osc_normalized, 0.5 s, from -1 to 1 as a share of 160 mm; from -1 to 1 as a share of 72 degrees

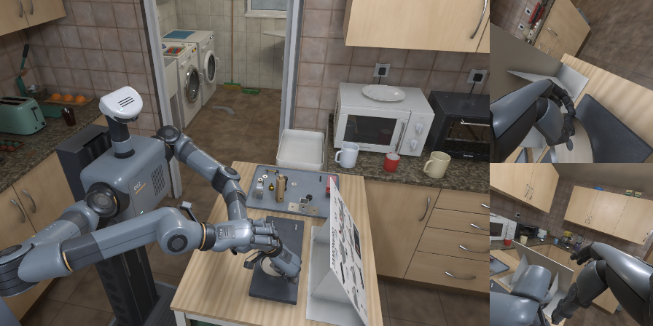R 579 -203 356, 30 49 -82, 85 25 46, 96, tips 17 -13 122, 29 106 123, 6 107 125, -18 107 121. L 652 -89 92, -12 28 -95, -99 7 15, 0, tips 13 -39 106, 24 -49 109, 6 -45 64, -14 -43 56. Base. Camera 755 -775 1005, -27 78 -56, 95 33 0

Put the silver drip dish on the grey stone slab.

[0.000, 0.000, 0.000, 0.000, 0.000, 0.000, -1.00, 0.000, 0.000, 0.000, 0.000, 0.000, 0.000, 0.000, 0.000, 0.000, 0.000, 0.000, 0.000, -0.005, -0.005, -0.146, 0.010, -0.006, 0.001, 1.00, 0.006, -0.004, -0.002, 0.000, 0.000, 0.000, 0.000, 0.000, 0.000, 0.000, 0.000, 0.000, 0.000, 0.000, 0.000]
